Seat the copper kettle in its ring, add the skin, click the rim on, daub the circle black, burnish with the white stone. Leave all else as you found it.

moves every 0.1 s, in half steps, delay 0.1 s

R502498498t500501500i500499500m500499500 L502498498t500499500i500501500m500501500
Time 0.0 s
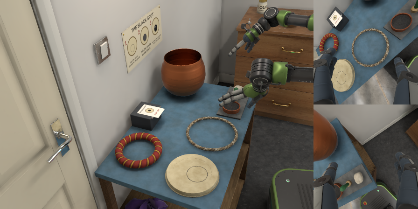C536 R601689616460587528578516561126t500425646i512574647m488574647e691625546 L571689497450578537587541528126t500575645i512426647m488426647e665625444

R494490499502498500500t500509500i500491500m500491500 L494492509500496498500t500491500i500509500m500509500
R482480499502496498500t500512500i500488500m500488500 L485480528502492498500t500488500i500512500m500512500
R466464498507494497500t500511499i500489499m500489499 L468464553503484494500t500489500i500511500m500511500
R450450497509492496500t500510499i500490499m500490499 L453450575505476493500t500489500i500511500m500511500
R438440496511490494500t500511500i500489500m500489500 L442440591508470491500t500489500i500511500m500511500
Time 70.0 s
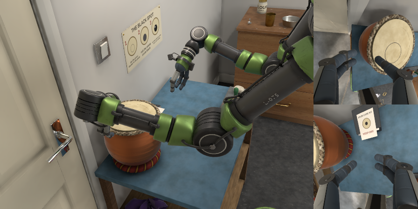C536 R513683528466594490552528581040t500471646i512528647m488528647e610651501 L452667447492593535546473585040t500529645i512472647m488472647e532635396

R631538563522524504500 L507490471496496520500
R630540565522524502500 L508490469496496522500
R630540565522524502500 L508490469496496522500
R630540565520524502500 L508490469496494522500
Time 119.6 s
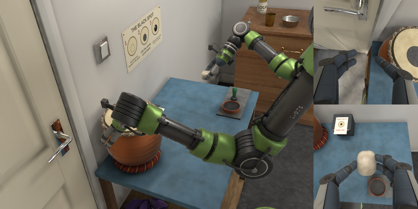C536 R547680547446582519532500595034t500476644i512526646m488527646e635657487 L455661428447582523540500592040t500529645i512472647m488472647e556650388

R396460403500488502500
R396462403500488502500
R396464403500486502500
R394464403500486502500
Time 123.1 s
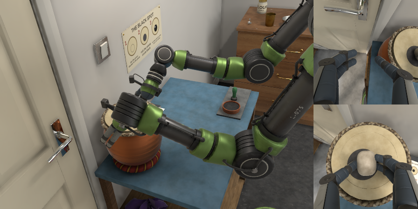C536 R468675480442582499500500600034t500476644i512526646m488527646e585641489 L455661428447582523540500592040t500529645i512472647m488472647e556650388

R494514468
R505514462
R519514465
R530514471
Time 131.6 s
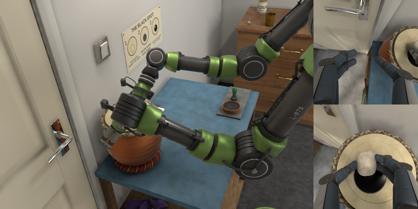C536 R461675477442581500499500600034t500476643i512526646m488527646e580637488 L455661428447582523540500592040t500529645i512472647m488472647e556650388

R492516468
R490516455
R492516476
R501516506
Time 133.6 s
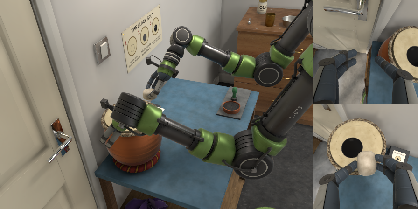C536 R485663491443582499500501600034t500476643i512527646m488527646e597647492 L455661428447582523540500592040t500529645i512472647m488472647e556650388

R523504519500502500500
R542512536500506500500
R570520560500510500500
R590526576500512500500
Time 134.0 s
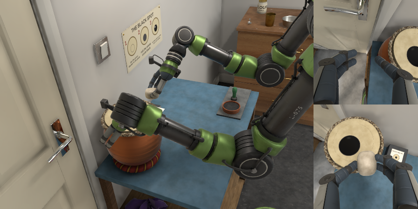C536 R488664494443582500501501600034t500476643i512527646m488527646e599648493 L455661428447582523540500592040t500529645i512472647m488472647e556650388

R604530589500512500500
R611534592500514500500
R613536594500514500500
R613536594500514500500
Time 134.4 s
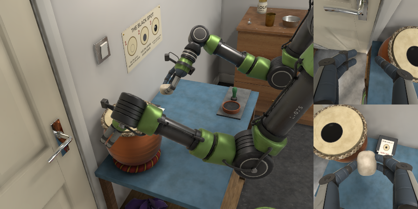C536 R504669507443582504508501600034t500476643i512527646m488527646e611653493 L455661428447582523540500592040t500529645i512472647m488472647e556650388

R611534594500514500500
R610534596502514500500
R610536596502514498500
R610536596502514498500
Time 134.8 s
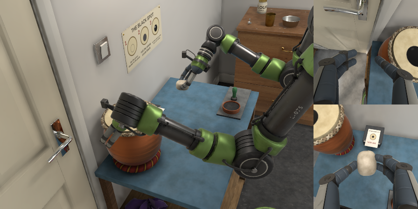C536 R521675522443582508515501599034t500476643i512527646m488527646e624656492 L455661428447582523540500592040t500529645i512472647m488472647e556650388

R610536596500516498500
R610536596500516500500
R610536596500516500500
R610536596500516500500
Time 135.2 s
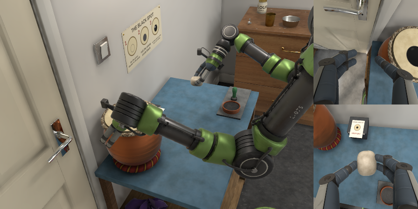C536 R538681537444582513523501597034t500476643i512527646m488527646e632657489 L455661428447582523540500592040t500529645i512472647m488472647e556650388

R610538596502516498500
R611538594502516498500
R611538594502516498500
R611542592500516498500
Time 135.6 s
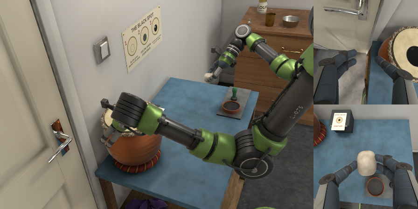C536 R555687553445582518531500595034t500476643i512527646m488527646e635657487 L455661428447582523540500592040t500529645i512472647m488472647e556650388

R611544592500516498500
R609546590500516498500
R610550588500514500500
R610556586502514500500
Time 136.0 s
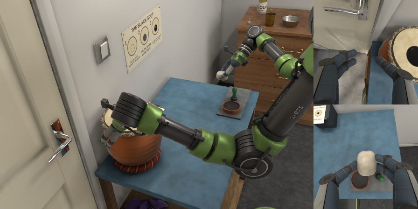C536 R572694567447582522539501592034t500476643i512527646m488527646e636657489 L455661428447582523540500592040t500529645i512472647m488472647e556650388

R609564581500514498500
R603572578500516498500i500462482m500461482
R595584569500514498500
R585596559500512498500
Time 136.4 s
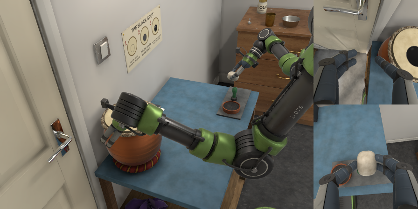C536 R589704580449582526546501589034t500476643i512527646m488527646e636656495 L455661428447582523540500592040t500529645i512472647m488472647e556650388

R562598540
R538596523
R519586508
R508576501
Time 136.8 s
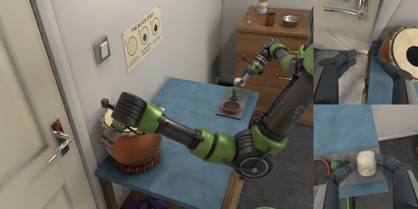C536 R598719587450582528549501587034t500476643i512527646m488527646e637655502 L455661428447582523540500592040t500529645i512472647m488472647e556650388

R502560498502502500500
R500544498t500533484i500470489m500470489
R501526496t500512496i500489497m500489497
Rt500499500i500501500m500501500
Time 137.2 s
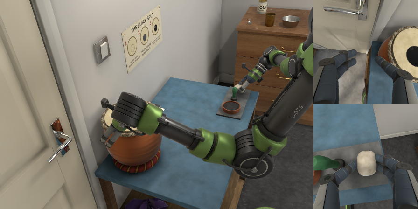C536 R598729587450582528550500587034t500476643i512527646m488527646e637654505 L455661428447582523540500592040t500529645i512472647m488472647e556650388

Rt500498500i500502500m500502500
Rt500498500i500503500m500503500
Rt500497500i500504500m500503500
Rt500493501i500505500m500505500
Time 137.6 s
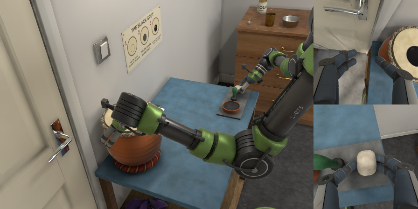C536 R598730587450582529550500587041t500472643i512530646m488531646e637654505 L455661428447582523540500592040t500529645i512472647m488472647e556650388

Rt500493502m500504500
Rm500502500
hold
hold
hold
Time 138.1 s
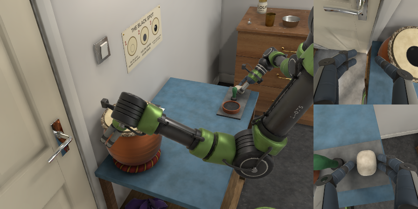C536 R598730587450582528550500587052t500465645i512534646m488534646e637654505 L455661428447582523540500592040t500529645i512472647m488472647e556650388

hold
Rt500499500
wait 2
R501476496
R501454496
R503426496500502500500
R507408495500506500500
R516396489500514500500
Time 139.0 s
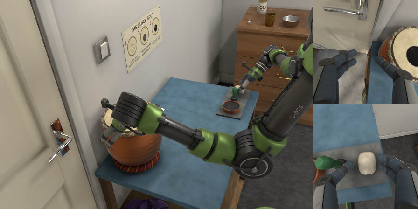C536 R598725586450582529550500587053t500464645i512534646m488534646e637655503 L455661428447582523540500592040t500529645i512472647m488472647e556650388

R526396482500522500500
R528408479500526500500
R526426480500524500500
R519452485500518502500
